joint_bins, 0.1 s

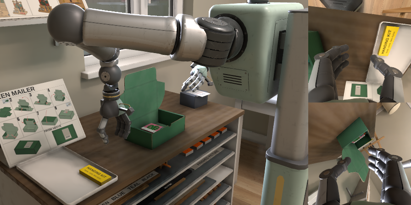R joints 76 75 -98 97 -40 50 -26, 473 -262 952, 0 88 -47, -86 24 45, 43, tips 0 -31 145, 23 30 147, 0 30 147, -23 30 147. L joints 106 51 -123 121 -68 -2 67, 435 260 893, 0 0 -100, -1 100 0, 54, tips 0 37 145, 23 -35 146, 0 -35 146, -23 -35 147. Torso joints 749. Base. Camera -335 924 1382, 62 -71 -34, -76 -65 -1

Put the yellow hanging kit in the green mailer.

128 128 128 128 128 128 128 87 128 128 128 128 128 128 128 128 128 128 128 128 129 141 125 124 127 127 110 113 128 128 128 128 128 128 128 128 128 128 128 128 128 128 128 128
